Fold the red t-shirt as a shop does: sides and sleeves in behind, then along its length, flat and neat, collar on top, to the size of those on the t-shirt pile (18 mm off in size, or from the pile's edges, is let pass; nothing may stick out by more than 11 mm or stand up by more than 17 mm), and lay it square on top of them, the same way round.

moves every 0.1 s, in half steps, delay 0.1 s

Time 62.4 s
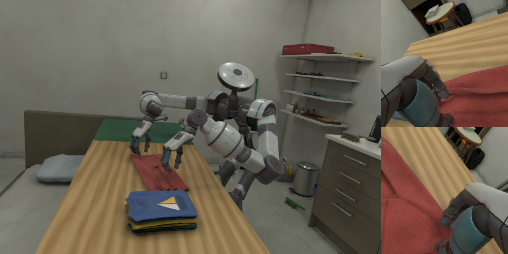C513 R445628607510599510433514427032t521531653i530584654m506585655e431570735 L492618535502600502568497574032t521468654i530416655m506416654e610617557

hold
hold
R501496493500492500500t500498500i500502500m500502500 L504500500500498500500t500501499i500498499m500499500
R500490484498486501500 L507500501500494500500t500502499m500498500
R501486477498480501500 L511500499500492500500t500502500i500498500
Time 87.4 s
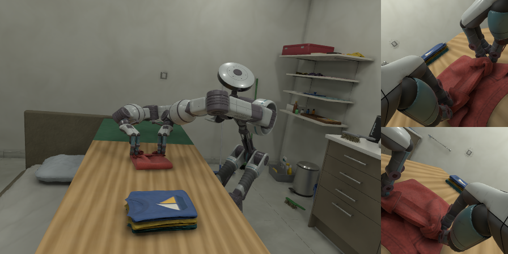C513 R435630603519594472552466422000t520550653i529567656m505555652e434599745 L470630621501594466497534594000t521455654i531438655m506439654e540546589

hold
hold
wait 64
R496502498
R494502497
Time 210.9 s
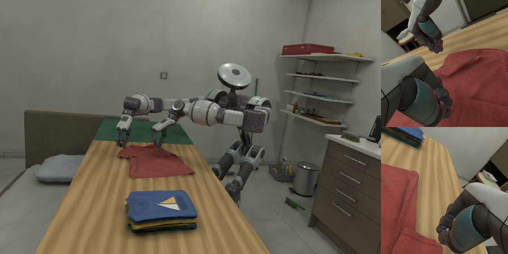C513 R419622607499600494478494403000t520552652i530564654m506562653e439584746 L465622629500600500580500560000t521450652i530436655m506437654e591566593

hold
hold
Ri500499500
Rt501506498i500495498m500498499
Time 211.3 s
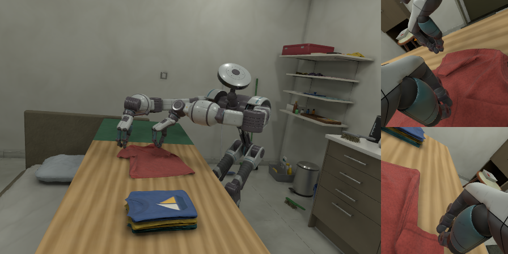C513 R419623608499600495478495403000t520549652i531565654m506563654e439584749 L465623629500600500580500560000t520450652i530436654m506437654e591566596

Rt503519493i499487495m500494497
Rt503523491i499485493m500493496
Rt502514495i499491496m500496498 Li500502500
Rt501505498i498496499m500499500
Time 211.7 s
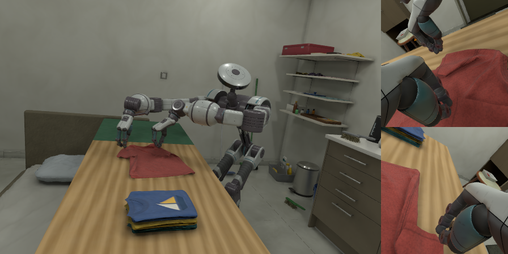C513 R419623608499600495478494403000t520553651i533562654m506561653e439584749 L465623630500600500580500560000t520450652i530436655m506437654e591566596

Rt500498501i498501501m500501501 Li500502499
Rt500497501i499501501m500501501
Rm500501500
R500506500 L498506501
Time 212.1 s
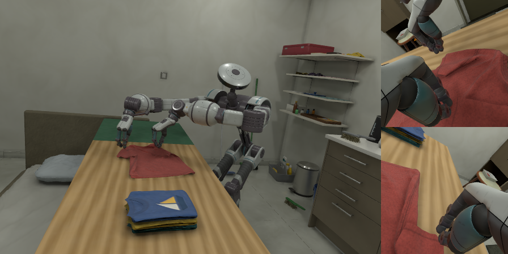C513 R419623608499600495478495403000t520550652i531565655m506563654e439584749 L465623630500600500580500560000t520450653i530436655m506437654e591566596

R498512501 L496512500
R498520501502500499500t502512495i499492496m501496498 L494518501
R497524502t504524490i499484492m501492496 L494522501
R498526501502500499500t504527487i499482491m501491495 L494524501
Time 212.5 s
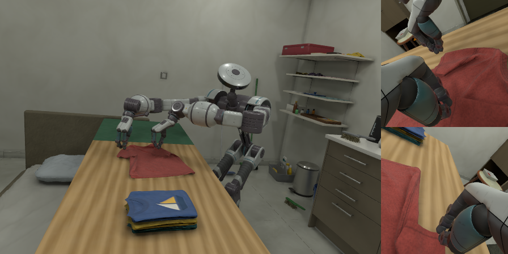C513 R419625609499600495478495403000t520552651i531563654m506562653e439585749 L464625630500600500580500560000t520450652i530436655m506437654e591567596

R497528502503500501500t503518492i499488495m500494497 L492526502
R497528502t502508497i495498499m500497499 L493526504
R497528502502502499500t501499500i495503501m499499500 L493528504
R497526502502502499500t501492502i497505502m499501501 L492526502e490508503
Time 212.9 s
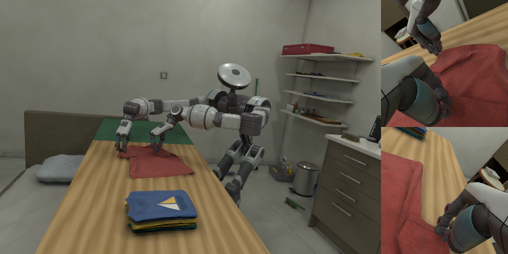C513 R418631609499600497478497402000t520557649i533561653m506563654e439587749 L463631630500600500580500560000t520450652i530436655m506437654e589570597

R498524501502500499500t501492502i499504502m500501501 L492524502
R499522503i500504501e500502500 L494518501
R498516501t501497501i500499500m500499500 L496514500t502493498i500508498m500503499
Rt502511496i499491496m500495497 L498508501t503480493i499516494m501507497
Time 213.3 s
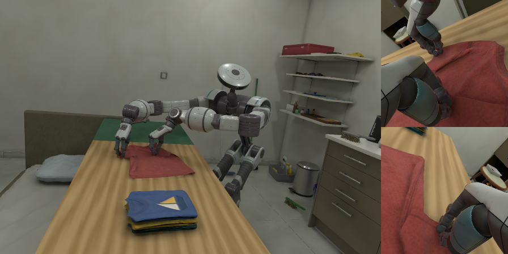C513 R417636609500600498478498403000t520549651i532565655m505564655e439589749 L461635631500600500580500560000t520450652i530436655m506437654e588572597

Rt503524490i498483492m501491495 Lt505469486i498524489m501510495
R500500500t504530487i498480490m501490495 Lt505469485m501509495
Li498523489
hold
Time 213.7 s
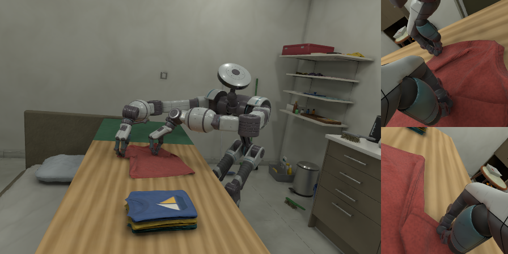C513 R417637609500600498478498403000t518554650i527563654m505560653e440589749 L461636631500600500580500560000t520447652i531438655m506440653e587573598

Rt508527488i504479490
Ri504478490m503491495
hold
Rt508527488i502477490
hold
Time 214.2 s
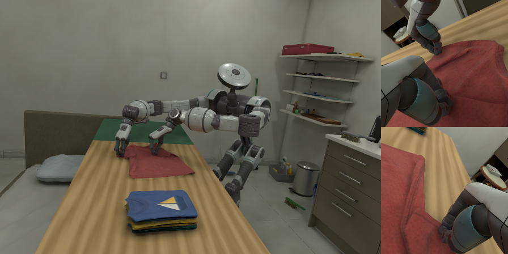C513 R417637609500600498478498403000t518555650i527564654m506561654e440589749 L461636631500600500580500560000t520447652i530438655m507440653e587573597

hold
Ri499478489
hold
R493500499 L507502505
R488502500 L518502511
R482502501 L525504516501500497500
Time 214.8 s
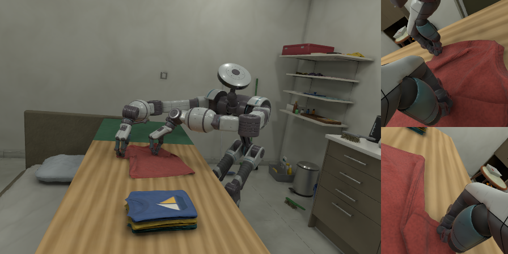C513 R417637609500600498478498403000t519555650i530563654m506561654e440589749 L461636631500600500580500560000t520447651i530438655m507440653e588573597

R479502500 L527504519
R477500499502502499500 L529502523
R476500498 L533504525502500496500e515496494
R476500498501502502500 L538504527e515494494
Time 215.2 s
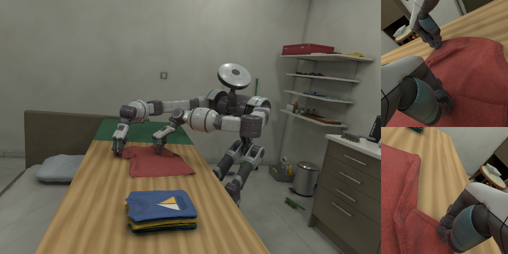C513 R413637610500600498477498403000t519555650i530563654m506561654e440589748 L467636635501600500580499560000t520447651i530438655m507440653e590573596

R474502499 L540502530e517496493
R471502498500502500500 L542504534502500496500e517500493
R469500497500504500500 L545504534e516498496
R467500498 L545504534502502496500e516498496
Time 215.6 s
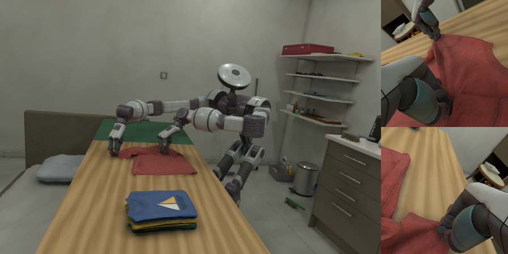C513 R408637609500600498476498403000t519555650i530563654m506561654e440589746 L475636641502600502580498561000t520447651i530438655m507440653e594572595

R468500500 L548504535502502496500e516500496
R468504500500502500500 L550504536504500495500e514502497
R467500498500504500500 L549504537e512500498
R467500498 L549504537502500495500e511500496
